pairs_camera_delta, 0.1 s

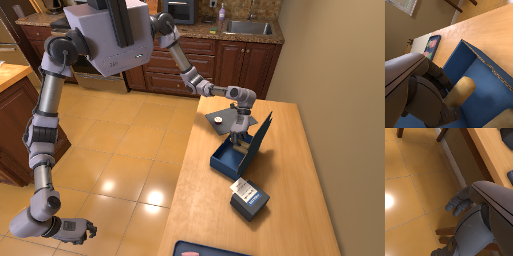R -443 425 769, -16 81 57, 91 -10 40, 70, tips 15 4 124, 24 89 125, 5 89 125, -11 40 66, -27 38 59. L 235 68 982, 26 85 46, 62 -52 59, 22, tips 14 -27 124, 22 -64 125, 5 -63 125, -12 -43 56, -28 -40 51. Base. Camera 858, 0 -71 -71

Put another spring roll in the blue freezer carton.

R: position x=+0 y=+0 z=+1 rotation rx=+0.1 ry=+0.1 rz=+0.0 thumb thumb_x=+0 thumb_y=+0 thumb_z=+0 index index_x=+0 index_y=+0 index_z=+0 middle middle_x=+0 middle_y=+0 middle_z=+0 ring ring_x=+0 ring_y=+0 ring_z=+0 little little_x=+0 little_y=+0 little_z=-1 | L: position x=+4 y=+36 z=+25 rotation rx=-0.1 ry=+0.0 rz=-0.7 grip=-15 thumb thumb_x=+1 thumb_y=-11 thumb_z=-2 index index_x=+0 index_y=+6 index_z=-1 middle middle_x=+0 middle_y=+6 middle_z=-2 ring ring_x=+0 ring_y=+0 ring_z=+0 little little_x=+0 little_y=+0 little_z=+0 | base forward=+0 left=+0 turn_left=+0.0
